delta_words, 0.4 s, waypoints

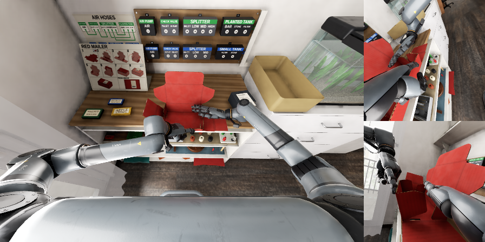R 125 597 413, -61 78 -13, -72 -48 50, 27, tips 58 103 74, 33 141 100, 6 153 101, -22 145 96. L -21 581 285, -6 100 -5, -78 -8 -62, 0, tips 34 -82 88, 33 -143 96, 6 -40 64, -13 -38 59. Base. Head 0 55. Camera 1423, 0 82 57, 100 0 0

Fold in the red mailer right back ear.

R right 1 down 16 away 6 tipaway 4 tipright 1 open 1i500503496m500500500r501496504 L right 7 up 1 away 21 ccw 4t500500500i500500500m500501500r500500500 B500500500
